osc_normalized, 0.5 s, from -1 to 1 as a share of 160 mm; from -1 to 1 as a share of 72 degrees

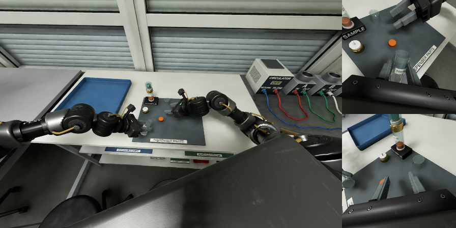R 530 -167 874, 65 47 -59, 59 -81 0, 51. L 456 -16 876, 16 -69 -70, -97 -22 0, 36. Head -20 53. Camera 120 -26 1391, 57 -21 -80, -35 -94 0

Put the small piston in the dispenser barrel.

[-0.114, 0.254, -0.086, 0.000, 0.008, 0.074, 0.07, 0.097, 0.030, -0.010, -0.167, -0.072, 0.227, 0.98, 0.000, 0.000]
